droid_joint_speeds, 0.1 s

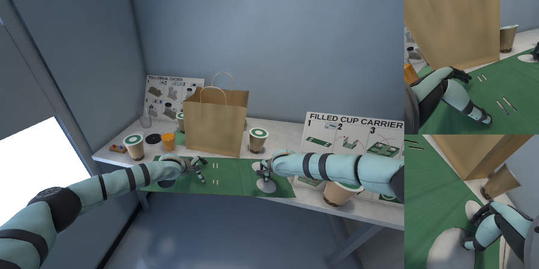R joints 96 46 -112 67 76 -34 76, 692 -220 -3, 0 0 -100, 100 1 0, 11, tips 14 22 91, 15 53 91, 5 37 57. L joints 75 38 -71 72 59 -32 83, 677 36 29, 6 -56 -83, -100 1 -8, 81, tips 13 10 103, 18 -88 104, 3 -89 105. Torso joints 175. Base. Head 4 22. Camera 202 7 548, 82 6 -57, 7 -100 -1

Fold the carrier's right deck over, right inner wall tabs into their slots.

[0.04, 0.07, 0.00, 0.16, -0.14, -0.08, 0.24, 1.00, 0.000, 0.000, 0.000, 0.000, 0.000, 0.000, 0.000, 0.000, 0.000, 0.02, -0.02, -0.09, -0.05, -0.05, 0.09, 0.04, 0.00, 0.000, 0.000, 0.000, 0.000, 0.000, 0.000, 0.000, 0.000, 0.000, -0.002, 0.000, 0.000, 0.00, 0.00, 0.00]
